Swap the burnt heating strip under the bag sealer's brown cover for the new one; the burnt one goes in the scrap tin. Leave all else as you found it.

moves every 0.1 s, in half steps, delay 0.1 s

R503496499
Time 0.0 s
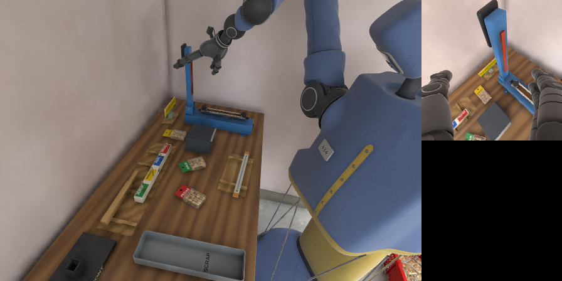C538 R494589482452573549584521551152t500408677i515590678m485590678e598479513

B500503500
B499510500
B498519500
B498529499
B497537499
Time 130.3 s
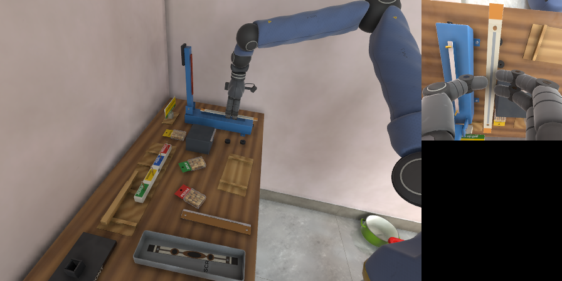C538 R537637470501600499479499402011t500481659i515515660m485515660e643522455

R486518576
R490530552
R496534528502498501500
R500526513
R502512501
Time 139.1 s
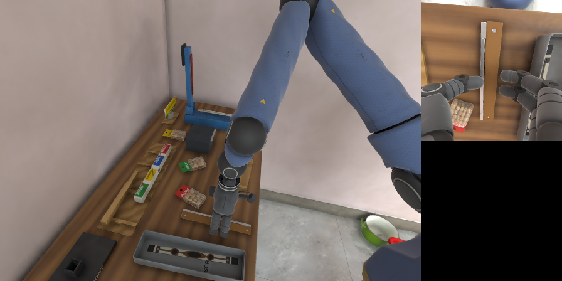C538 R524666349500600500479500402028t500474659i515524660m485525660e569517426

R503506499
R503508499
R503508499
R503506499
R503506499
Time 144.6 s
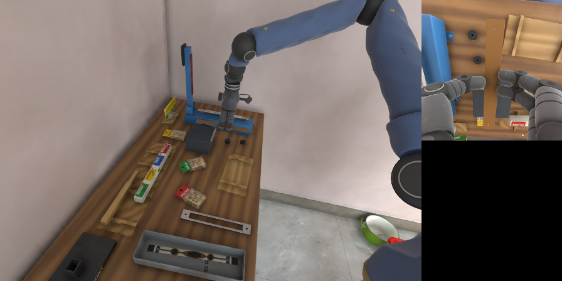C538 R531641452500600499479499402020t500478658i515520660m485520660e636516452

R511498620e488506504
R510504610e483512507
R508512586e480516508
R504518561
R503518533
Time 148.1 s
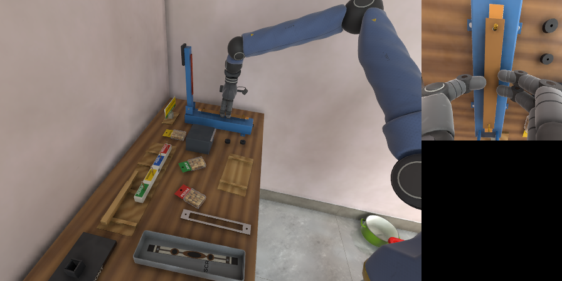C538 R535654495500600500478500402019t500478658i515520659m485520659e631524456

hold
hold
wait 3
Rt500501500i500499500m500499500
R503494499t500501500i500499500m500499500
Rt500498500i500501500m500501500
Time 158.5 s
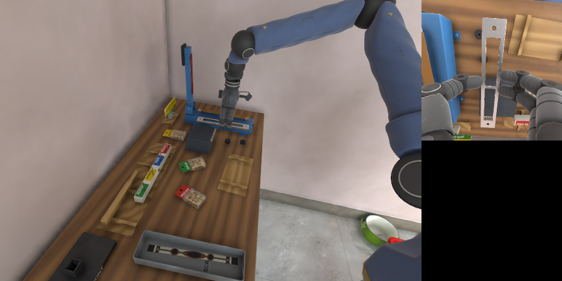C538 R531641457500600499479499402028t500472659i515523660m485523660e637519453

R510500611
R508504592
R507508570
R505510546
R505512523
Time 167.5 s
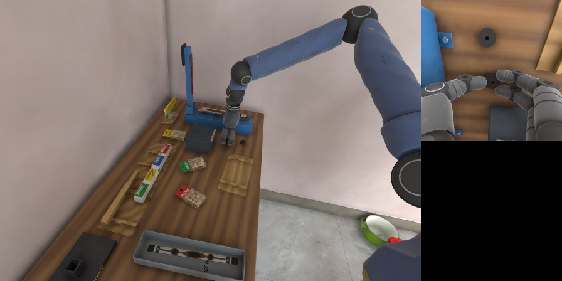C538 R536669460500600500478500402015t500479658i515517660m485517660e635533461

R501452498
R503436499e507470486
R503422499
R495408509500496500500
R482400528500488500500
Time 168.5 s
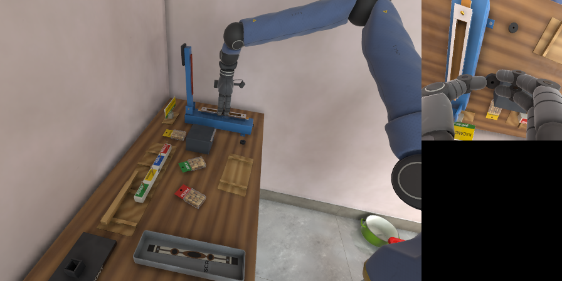C538 R522637478500600500510500400015t500479658i515517660m485517660e624518451

R449496573504458501500
R450496571504460501500e425534503
R454500564501468503500e433544508
R462504554501480503500e438534502
R474502538e452522498
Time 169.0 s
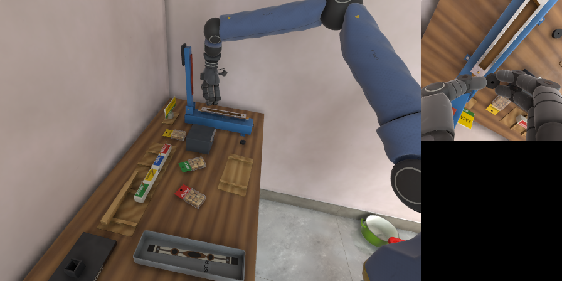C538 R508638498500600499543499410015t500479658i515517660m485517660e605523450

R489502519
R497500508
hold
hold
R503510497
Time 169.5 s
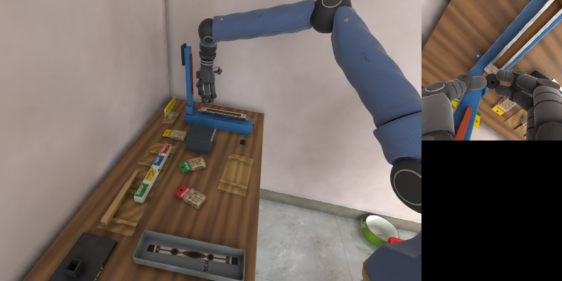C538 R505639502500600500545500411015t500479658i515517660m485517660e602524450

R503524497
R503530497
R503528497
R503520497
R503510499
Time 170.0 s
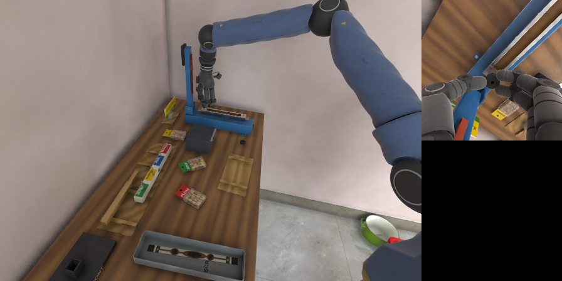C538 R505646502500600500545500411015t500479658i515517660m485517660e602528452

R503502499
hold
R503496497t500505499i500493496m500493496
hold
hold
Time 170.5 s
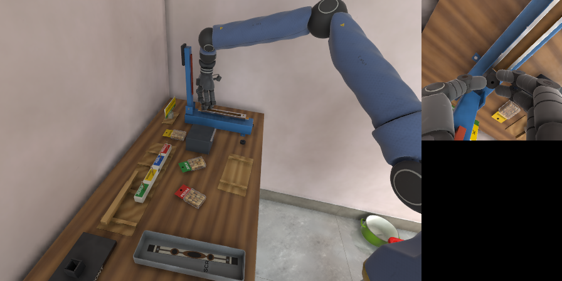C538 R505647502499600500545500411015t500479658i515517660m485517660e602529452

hold
hold
R503498497
R503502497
R503504497
R503504499
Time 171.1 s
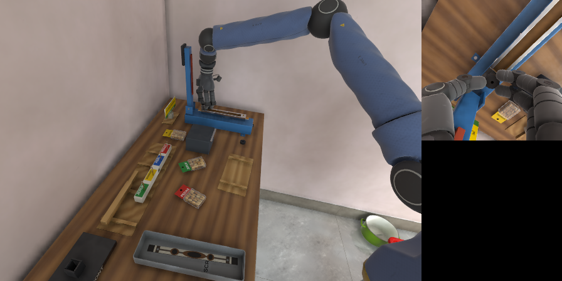C538 R505648502499600500545500411016t500479659i515517660m485517660e603529452

R503506499
R503506497
R503496499
hold
hold
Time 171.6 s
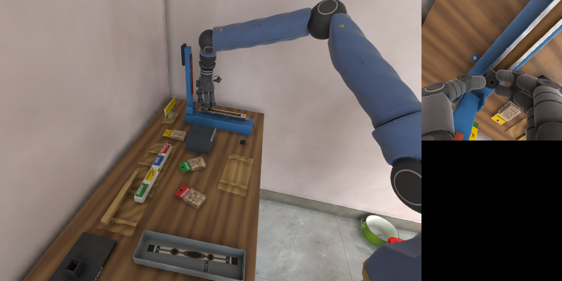C538 R505649502500600500545500411016t500478659i515517660m485517660e602530453

hold
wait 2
R503498499500544500500
R503498499500588500500
R503498499500602500500
R503498499500602500500
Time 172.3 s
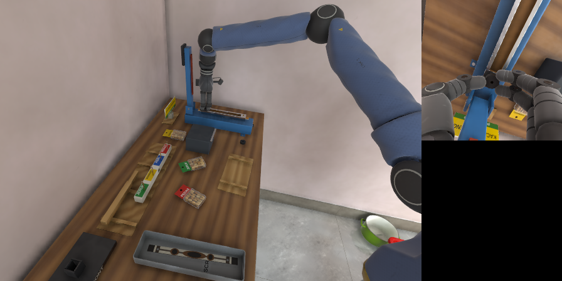C538 R505649502500600501504501400016t500478659i515517660m485517660e604534455

R503494499500588500500e489524507
R503490499498564499500e484492490
R503490497500538500500e482488490
hold
R503490499500502500500
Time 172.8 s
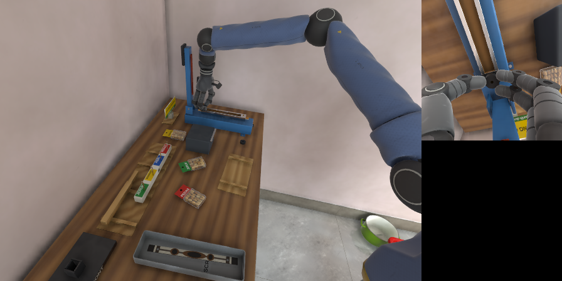C538 R505649502501600501446501416016t500478659i515517660m485517660e604536456

hold
hold
R504496501500496500500i500494496
R504500501500490500500t500502499i500497499m500497499
R500502489502476501500t500499500i500501500m500501500
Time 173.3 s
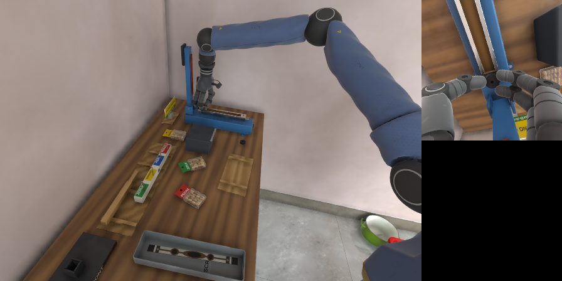C538 R505649502501600500449501414016t500479659i515517660m485517660e603536456

R497502478502464501500t500498500i500502500m500502500
R515500469500458500500t500498499i500504500m500504500
R533500471500456500500t500499499i500505500m500505500
R530500504499456502500t500500499i500506500m500506500
R516498539500460500500t500500499
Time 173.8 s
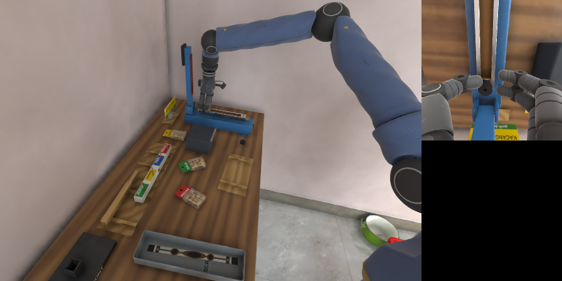C538 R509649499500600501484501401027t500472659i515522660m485522660e608531455

R491498539500474500500t500501499
R468500518
R458498504500500500500m500496499
R460496492t500501500m500495499
R472496471i500496499m500498499
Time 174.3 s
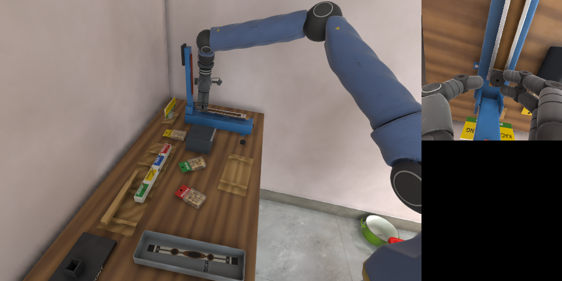C538 R501650504500600500496500400031t500473658i515529661m485525660e597532452

R493498455i500494498
R519496469i500497499
R541494493i500499500m500501500
R553498495
R551498486t500507498
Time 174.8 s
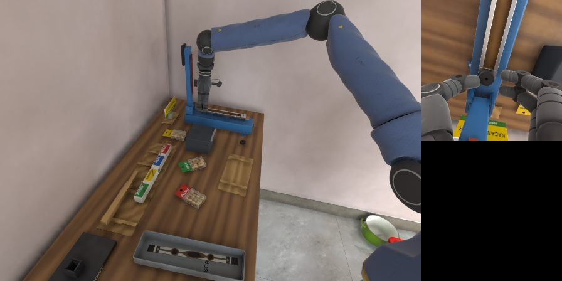C538 R506650499500600501496501400033t500468660i515524660m485524660e605530454

R532496507t500508497i500501500
R509496535t500507497
R484500535t500502499
R466500518t500499501
R458498504t500498501m500496500
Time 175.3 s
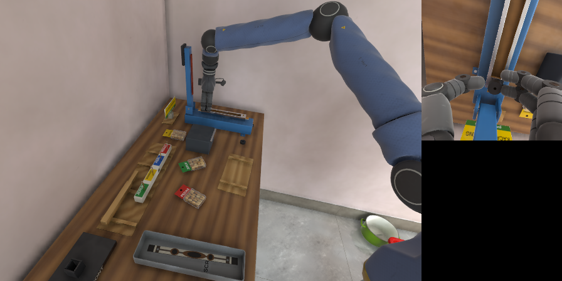C538 R505650504500600500496500400028t500476658i515525660m485528661e602532454

R460496492t500498501
R473494474i500496500
R494496458i500495499
R519494471
R541494493i500499500
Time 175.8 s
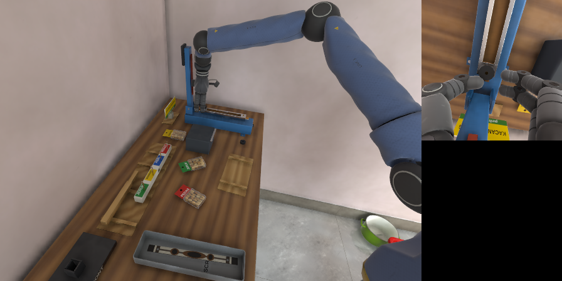C538 R501650499500600501495501400031t500471660i515524660m485524660e600531453

R551498493m500501500
R550498486t500507498i500501500
R533496507t500508497
R511496536t500508497
R484500535t500502499
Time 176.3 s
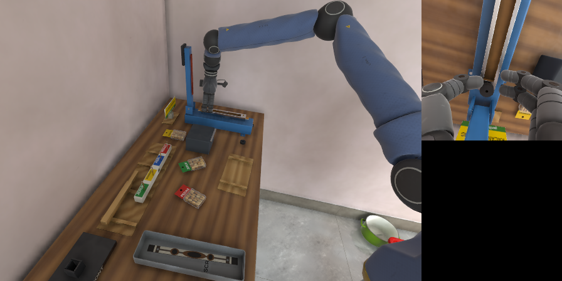C538 R509649502500600500495500400027t500476658i515525660m485525660e607531455

R466500520t500499501
R460498505m500496499
R460496492t500498501
R474494472i500496499
R494496458i500495499
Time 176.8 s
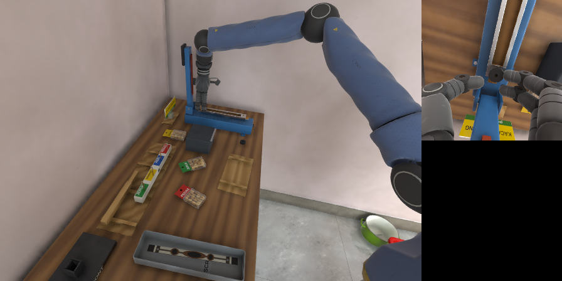C538 R500650502500600500495500400029t500474659i515526660m485524660e597532452

R519494471
R541494493i500499500
R553498493
R551498486t500507497
R532496507t500508497
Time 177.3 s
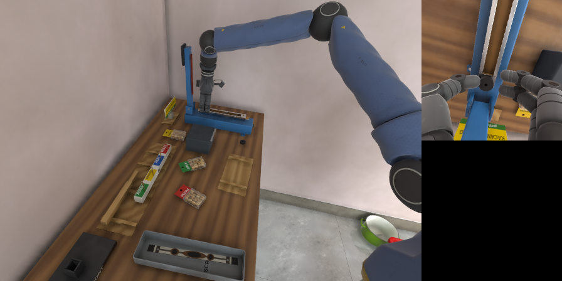C538 R509650498500600501495501400031t500470660i515524660m485524660e609531455

R508496537t500507497
R485500537t500502499
R466500518t500499501
R458498504
R461498497
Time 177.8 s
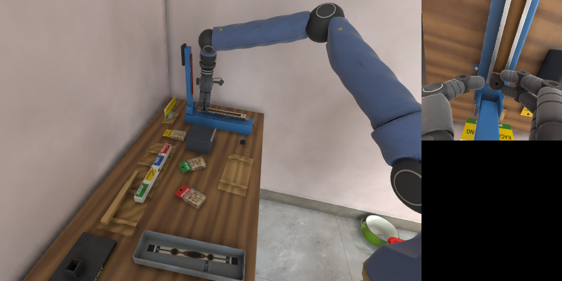C538 R504650504500600500496500400028t500475658i515526660m485527660e602533454

R475496498
R492498499t500499500i500494499
hold
Ri500493498
R504496499i500493498
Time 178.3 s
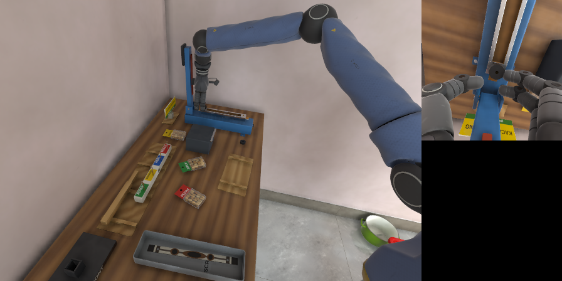C538 R500650504500600500495500400030t500474658i515528661m485524660e596533452

R504496495i500492498
R501496473i500492498
R504496457i500492498
R524494473i500499499
R542494496i500503500
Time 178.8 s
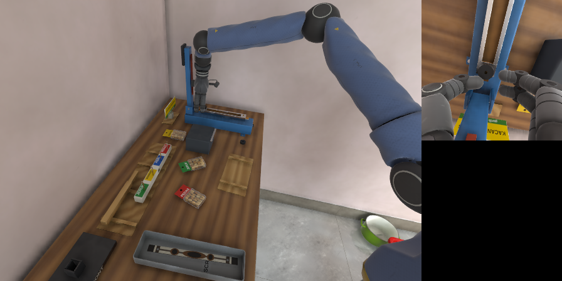C538 R501650499500600501495501400030t500470660i515520659m485524660e601532453

R551498493t500505499i500504501e534500512
R549498488t500507498
R530496511t500508498
R506496536t500506497
R482498532t500501499
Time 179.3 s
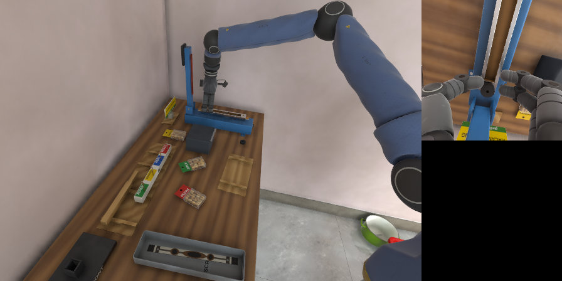C538 R509650502500600500495500400026t500476658i515524660m485524660e607531455

R465500515t500499500
R458498504t500498501
R462498493
R475496470
R496496456i500495499
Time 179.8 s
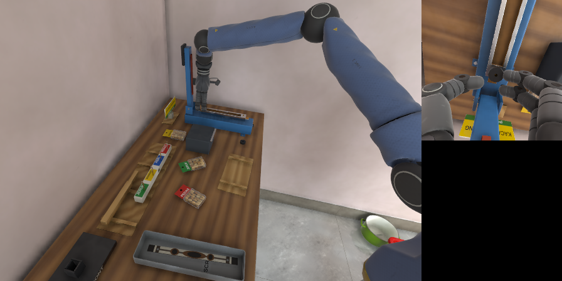C538 R500650502500600500495500400028t500474658i515526660m485524660e597533452

R523494472
R542494496i500499500
R553498493
R550498486t500507498i500501500
R528496510t500508498
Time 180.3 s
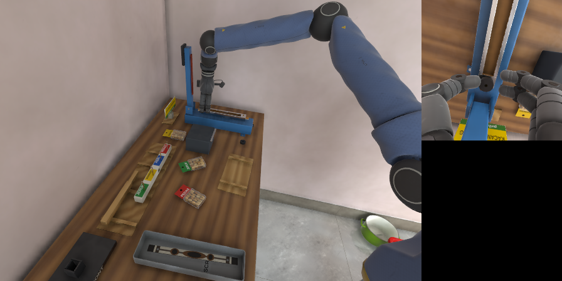C538 R509650498500600501495501400031t500471660i515524660m485524660e609531455

R506496536t500506498
R482500534t500502499
R466500518t500499500
R458498504t500498501
R461498491
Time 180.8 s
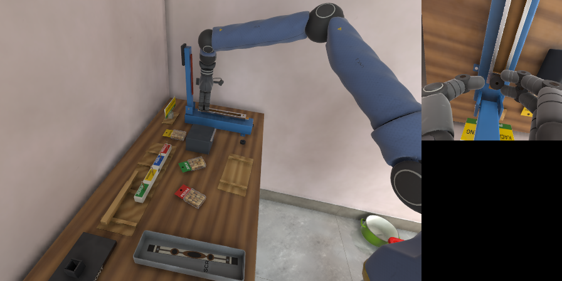C538 R503650504500600500495500400029t500475658i515528661m485525660e600533453

R475496470i500496499
R496496456i500495499
R522494474i500498500
R542494496
R553498493t500504498
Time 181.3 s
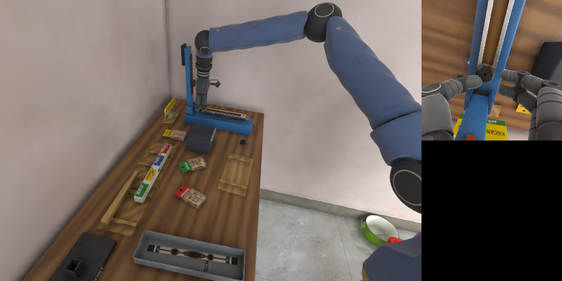C538 R503650500500600501496501400033t500468661i515524660m485524660e603532454

R551498486t500507497
R530496511t500508497
R506496536
R482502534t500501500
R464500517t500499501
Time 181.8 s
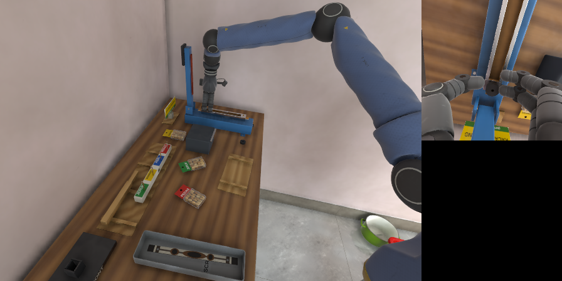C538 R508650503500600500496500400028t500476658i515524660m485528660e605533455

R458498504t500498501
R461498491
R473496469i500496499
R492496457
R522494474
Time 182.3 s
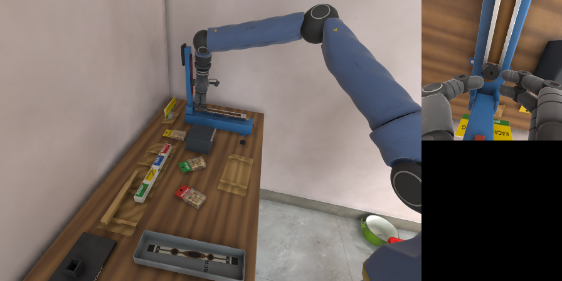C538 R500650501500600500495501400028t500474659i515525660m485524660e598533453

R542494494
R555498494
R553498489t500507498
R537498509t500510497
R509496535t500508497
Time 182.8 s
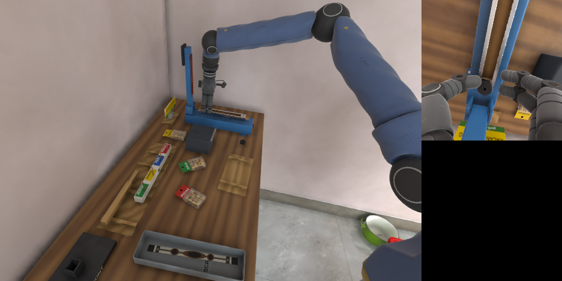C538 R510650500499600501496501400028t500474659i515524660m485524660e609532456

R482500534t500502499
R464502517t500498500
R456500506
R461498497m500495499
R470494496i500498500
